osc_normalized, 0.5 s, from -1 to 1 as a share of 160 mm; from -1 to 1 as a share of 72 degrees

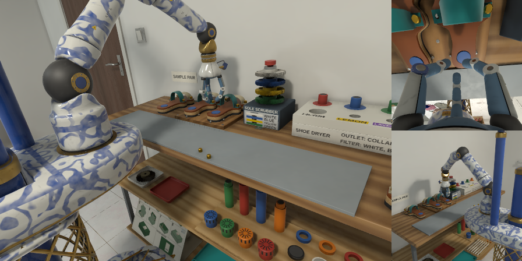R 565 -51 104, 1 0 -100, -59 -81 -1, 27, tips 0 -22 146, 18 10 146, -18 10 146. Base. Camera -159 -640 370, 66 64 -40, 66 -74 -10

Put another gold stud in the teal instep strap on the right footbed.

[-0.606, -0.437, 0.000, -0.002, 0.001, 0.348, 0.62, 0.000, 0.000, 0.000, 0.000, 0.000, 0.000, 0.000, 0.000, 0.000, 0.000, 0.000, 0.000]
